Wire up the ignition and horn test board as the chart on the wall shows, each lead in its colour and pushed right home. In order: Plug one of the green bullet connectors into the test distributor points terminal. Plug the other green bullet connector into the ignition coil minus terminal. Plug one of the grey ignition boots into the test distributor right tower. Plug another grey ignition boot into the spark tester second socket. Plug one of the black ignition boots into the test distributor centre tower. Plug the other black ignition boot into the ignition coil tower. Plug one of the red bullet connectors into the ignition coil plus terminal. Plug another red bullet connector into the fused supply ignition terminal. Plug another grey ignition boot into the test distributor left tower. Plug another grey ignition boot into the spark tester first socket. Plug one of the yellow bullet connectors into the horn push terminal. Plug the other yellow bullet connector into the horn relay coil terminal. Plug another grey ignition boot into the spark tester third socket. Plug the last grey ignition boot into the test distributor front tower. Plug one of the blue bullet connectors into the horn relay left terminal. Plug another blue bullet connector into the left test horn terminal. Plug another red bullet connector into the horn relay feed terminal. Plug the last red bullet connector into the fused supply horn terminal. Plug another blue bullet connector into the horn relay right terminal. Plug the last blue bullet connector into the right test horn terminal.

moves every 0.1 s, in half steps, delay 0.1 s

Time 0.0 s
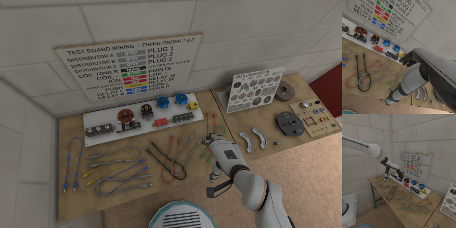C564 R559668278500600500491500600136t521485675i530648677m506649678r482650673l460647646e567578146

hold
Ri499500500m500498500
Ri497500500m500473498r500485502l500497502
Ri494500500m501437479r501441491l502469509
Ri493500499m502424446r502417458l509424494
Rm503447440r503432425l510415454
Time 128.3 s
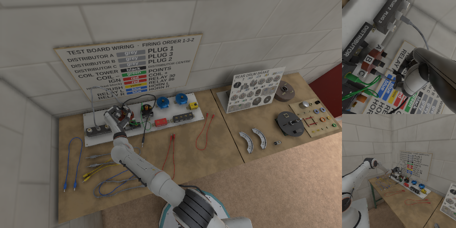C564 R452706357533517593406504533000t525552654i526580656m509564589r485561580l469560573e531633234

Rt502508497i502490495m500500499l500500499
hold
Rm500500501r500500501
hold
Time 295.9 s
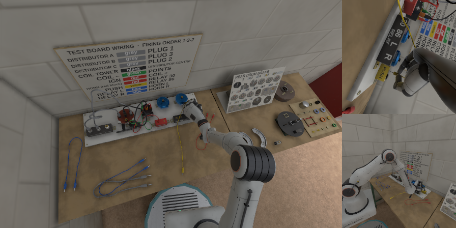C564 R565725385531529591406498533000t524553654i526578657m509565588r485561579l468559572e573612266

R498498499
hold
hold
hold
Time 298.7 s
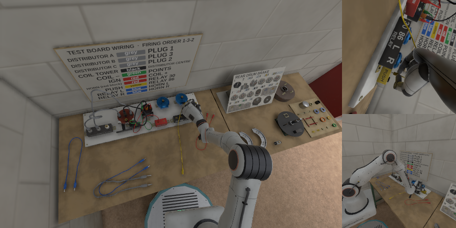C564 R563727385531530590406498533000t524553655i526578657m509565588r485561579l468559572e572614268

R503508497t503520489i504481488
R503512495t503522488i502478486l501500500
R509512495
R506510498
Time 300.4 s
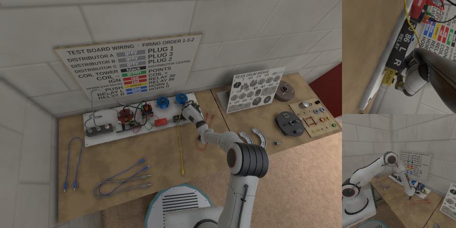C564 R564731385530530591405497532000t520555655i526579658m510564589r485561580l469559572e572617270

Rt504492500i499508499m499499514r500498509l501497510
Rt503491501i498509499m499499512r500499506l501498509
Rr500500504
Rt500498500i500502500m500500503r500500503
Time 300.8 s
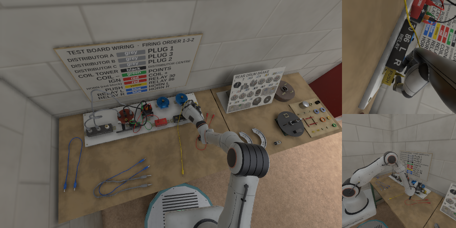C564 R564731385530530591405498532006t524547655i525587656m509562603r486558589l470555583e572617270

Rr500500504
Rr500500504
Ri500499500r500500504
Rr500500503
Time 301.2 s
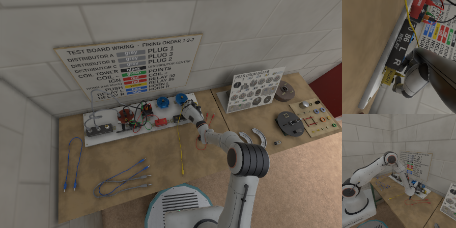C564 R564731385530530591405498532007t524546654i525588656m509562605r486557594l470555584e572617270

hold
R499498498
R498494492494500502500
R496490487485500506500r500500499
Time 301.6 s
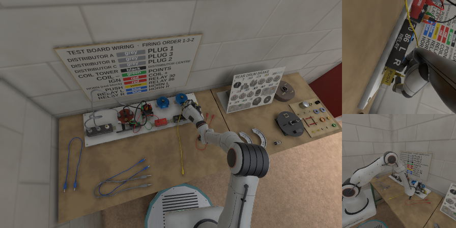C564 R564731385530530590405498532007t524546654i525588656m509562605r486557596l470555584e572617270

R492484479476500509500
R489482470468500511500r500500498
R486472458460500513500r500500499
R483466449456500515500
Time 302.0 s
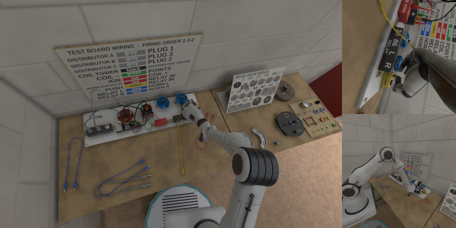C564 R562729379527549583406498533007t524546654i525588656m509562605r486557594l470555584e572609264

R486464450470500511500
R487468456485500506500
R483476440487498506500
R478482417481494507500
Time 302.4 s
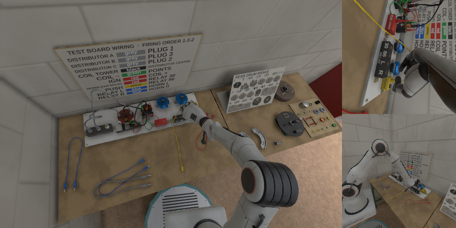C564 R558723368523565572406498533007t524546654i525588656m509562605r486557594l470555584e571597253

R481500404474492510500
R487518404465492510500
R490526405462490511500
R487522404462488513500
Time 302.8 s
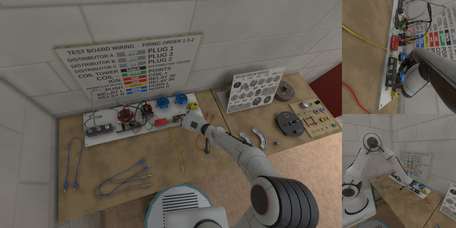C564 R554725347515580558404498528007t524546654i525588656m509562605r486557594l470555584e570590243

R486520400460488513500
R487520398458488512500
R487520398455488511500
R485520396455488509500
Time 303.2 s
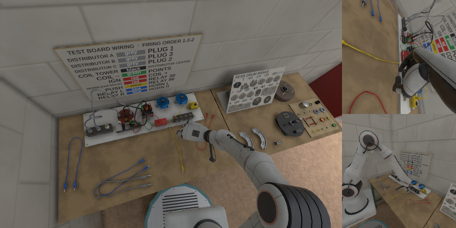C564 R551730324503594534402496519007t524546654i525588656m509562605r486557594l470555584e572588239

R485518398454488507500
R487516398452488507500
R485514398450488508500
R485514398450488506500
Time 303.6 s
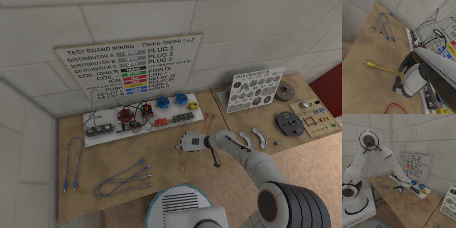C564 R548734300497600502401497512007t524546654i525588656m509562605r486557594l470555584e573588239

R487520402451488504500
R488528408455488504500
R493538438470492504500
R498542471484496502500
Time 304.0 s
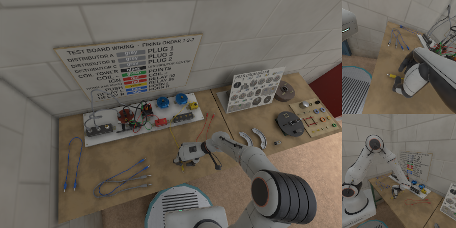C564 R545739279496595470400497504007t524546654i525588656m509562605r486557594l470555584e573593246

R500528492
hold
hold
hold
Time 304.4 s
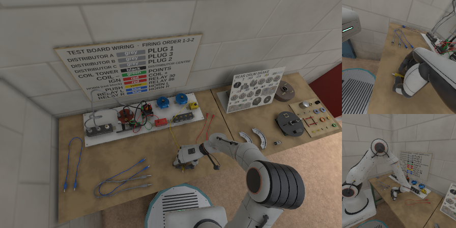C564 R545744277495594466400496504007t524546654i525588656m509562605r486557594l470555584e574597252

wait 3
R500500500500498500500t500499500i500501500
R497502503500494500500
R493502504500492500500
R493504504500490500500t500499500
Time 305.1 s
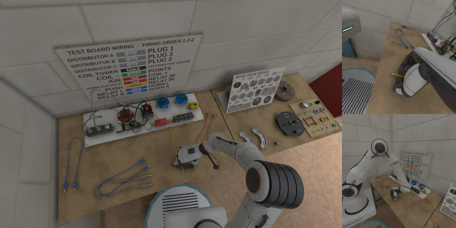C564 R545744277496594466400496502008t524546654i525588657m509562605r486557594l470555584e574598253

R495504504500490500500
R495506504500492500500
R497506503500494500500
R498508501
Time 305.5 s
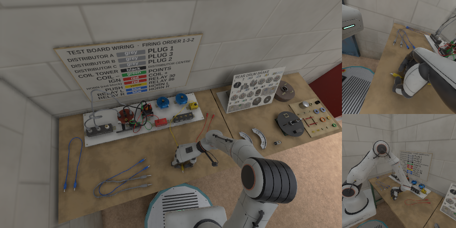C564 R543745279499594466400497495009t524545654i525588657m509562605r486557594l470555584e572600255

R500508500
R500508500
R502508499
R501498498
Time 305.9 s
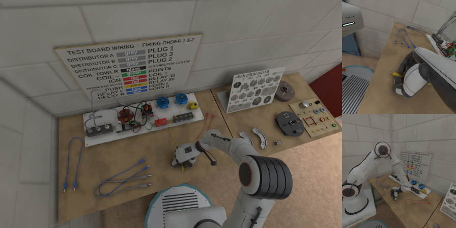C564 R543747279499594465400497494009t524545654i525588657m509562605r486557594l470555584e572601257

hold
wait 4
R499500498
R499502498
hold
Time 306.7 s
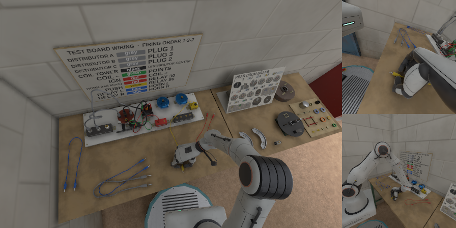C564 R543747279499594466400497494009t525545654i525588656m509562605r486557594l470555584e572601257

hold
Rt500502501i500497500
Rt500505501i500495500
Ri500495500
Ri500495500
Rt499503500i500495500
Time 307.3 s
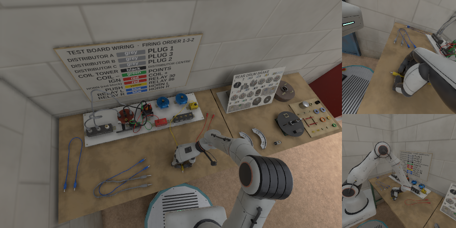C564 R543747279499594466400497494003t525549655i525584657m509562605r486557594l470555584e572601257

Ri501495500
Rt499503500i501495500
Rt499503500i500495500
Rt500501499i500498498r500500499
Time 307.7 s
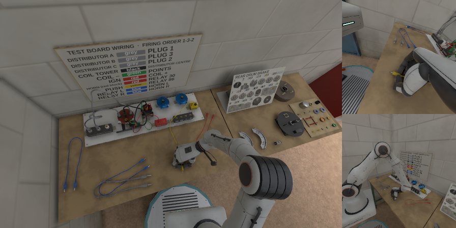C564 R543747279499594466400497494000t525551655i526579657m509562605r486557594l470555584e572601257

Rt500502498i500497497m500500497r500500497l500500498
Rt500504498i501495497m500500496r500500496l500501497
Ri501496499m500500496r500500496
Rm500500497r500501497l501501498
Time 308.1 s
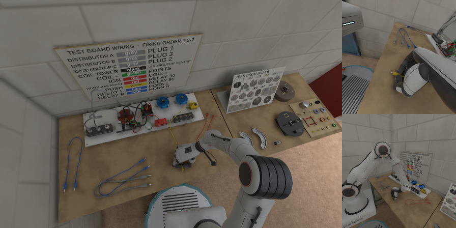C564 R543747279499594466400497494000t525551654i526578656m509562602r486557591l469556582e572601257

hold
hold
R501478502m500500499r500500499l500500499
R501456510507500502500
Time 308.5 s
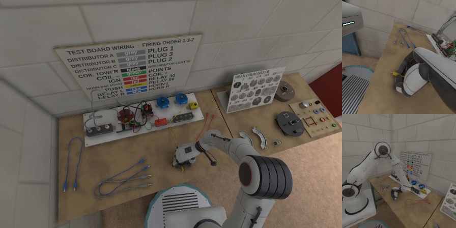C564 R543747279499594466400497494000t525551654i527578657m509562600r486558589l470557580e572601257

R501448539525500507500t500504499i500496498
R501454570543500511500t501505499m500500499r499501498l501500499
R504464588551500512500t501506498i501495498m500500498l501500498
R506472594556500515500i501494497m500500497r500501498
